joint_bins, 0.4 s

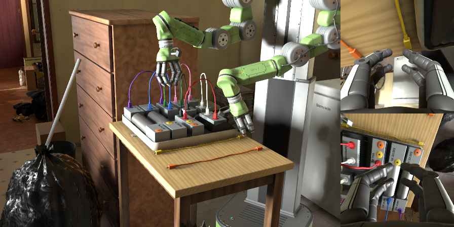R joints 20 -16 83 45 72 -149 62, 489 -299 260, 5 17 -98, 96 -28 0, 14, tips 18 -15 146, 18 15 147, -18 15 147, -18 -15 147. L joints -47 -15 68 25 42 -125 131, 295 -21 47, -25 30 -92, -77 -64 0, 20, tips 19 18 147, 18 -18 147, -18 -18 147, -18 18 146. Torso joints 809. Base. Camera 1769 576 636, -78 -54 -31, -57 82 0

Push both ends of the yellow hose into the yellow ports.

128 129 127 127 128 128 128 28 128 128 128 128 128 128 128 128 128 128 128 128 121 72 135 191 100 181 80 40 128 128 128 128 128 128 128 128 128 128 128 128 128 128 128 128
